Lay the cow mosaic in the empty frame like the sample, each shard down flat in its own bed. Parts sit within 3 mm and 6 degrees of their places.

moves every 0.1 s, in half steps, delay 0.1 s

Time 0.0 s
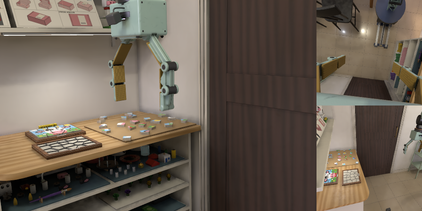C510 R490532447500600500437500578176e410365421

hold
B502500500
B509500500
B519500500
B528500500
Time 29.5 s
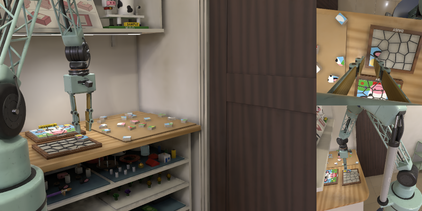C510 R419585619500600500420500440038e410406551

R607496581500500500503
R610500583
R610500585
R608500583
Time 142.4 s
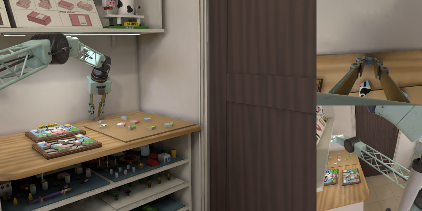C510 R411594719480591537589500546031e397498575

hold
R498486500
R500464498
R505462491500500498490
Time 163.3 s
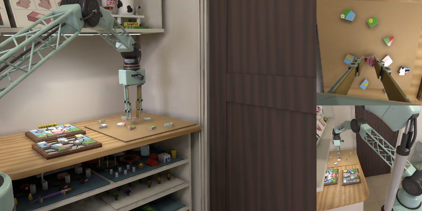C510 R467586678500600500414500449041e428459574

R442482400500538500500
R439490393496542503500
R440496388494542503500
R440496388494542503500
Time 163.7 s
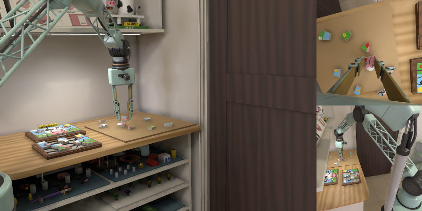C510 R454584656501600503403502476041e421434561

R438496389494542503500
R437498391495542505500
R437498391495542505500
R439498391494542503500
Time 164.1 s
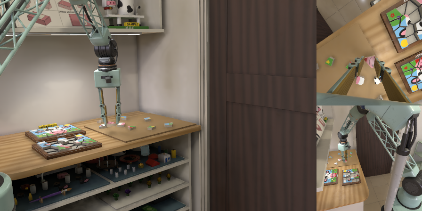C510 R441584632501600503400501508041e413418548

R439498391494542503500
R439498391494542503500
R439498391494542503500
R439498391494542503500
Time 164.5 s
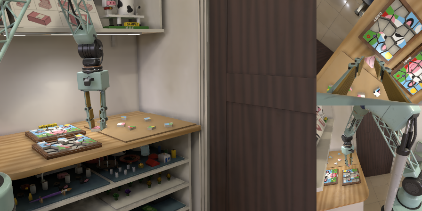C510 R428583609501600503408500538041e406406536

R439502391494542503500
R441506394495542505500
R448512409494536503500
R459514426494528503500
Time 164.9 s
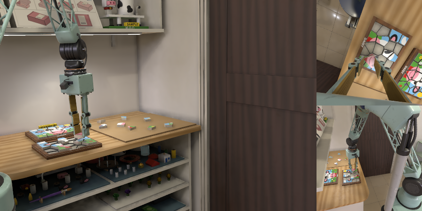C510 R415584587501600503423499564041e400398526

R471512448494520503500
R483508470496512503500
R492504489496506503500
hold
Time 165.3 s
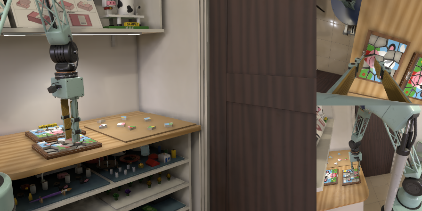C510 R411586579501600501430500571041e398397525

hold
hold
R500500500
R500504500
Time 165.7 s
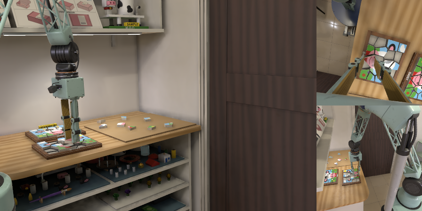C510 R411586579500600500430500572041e398397525

R500514500
R500520500
R500522500
R500518500
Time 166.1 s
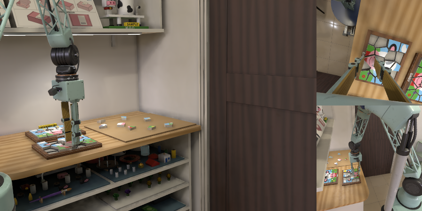C510 R411590579500600500430500572041e399399528

R500514500
R500508500
hold
R500502500
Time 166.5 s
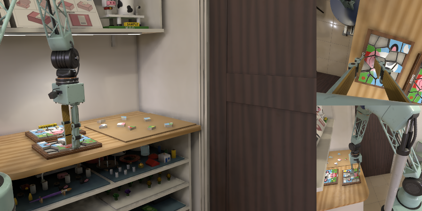C510 R411592579500600500430500572041e399400530

hold
hold
R500502500500500500510
R500502500500500500506
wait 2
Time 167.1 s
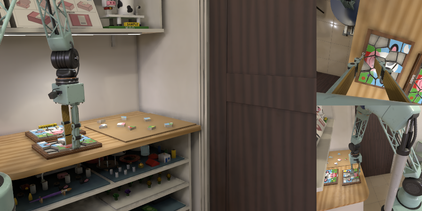C510 R411592579500600500430500572051e399401530

R500490500
R500476500
R504470510500500500503
R510476525
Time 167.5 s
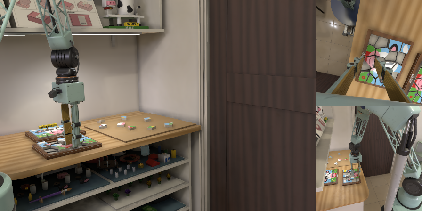C510 R411589579500600500430500572048e399398527

R523484551500502500506
R538484581500504500500
R548488605500506500504
R555494618500506500500
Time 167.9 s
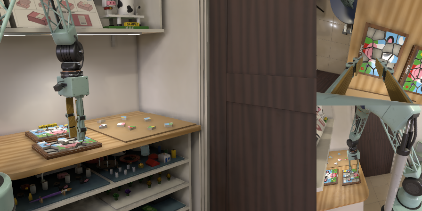C510 R417585592500600500431500573056e402402531

R557500620502506500503
R557500622504506499500
R555500622504506497503
R556500624504506497500
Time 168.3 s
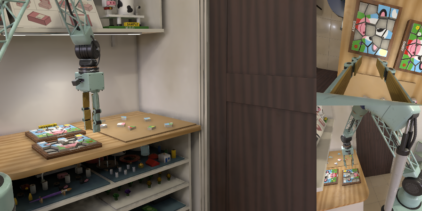C510 R429584618499600498435501576063e409414544

R557502622506508497503
R557502622506508497500
R555504622506506497503
R555508622506506497500
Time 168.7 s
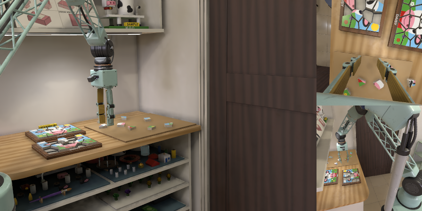C510 R441584644499600497439502579069e415429558

R551512609
R542518592506504499500
R532516568
R520512545506502497500
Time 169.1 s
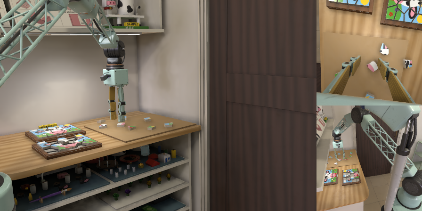C510 R451586665499600497441502581070e420446569

R510506523
R504504510
hold
hold
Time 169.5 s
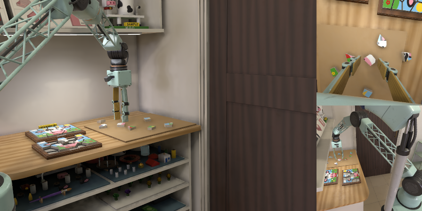C510 R453587669500600499442501581070e421448571

hold
R500510500502500500500
R500522500
R500526500
